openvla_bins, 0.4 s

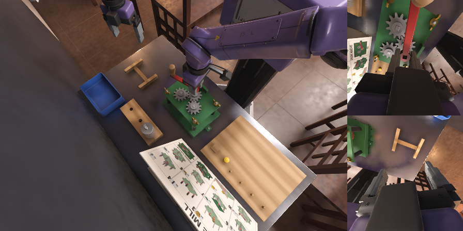R -170 -302 628, 6 35 94, -94 -30 18, 94. L 80 -102 617, 7 35 93, 60 -77 24, 25. Base. Camera 736, -6 -35 -93

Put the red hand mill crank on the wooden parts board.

128 128 128 128 128 128 255 159 167 100 127 133 137 40 128 128 128
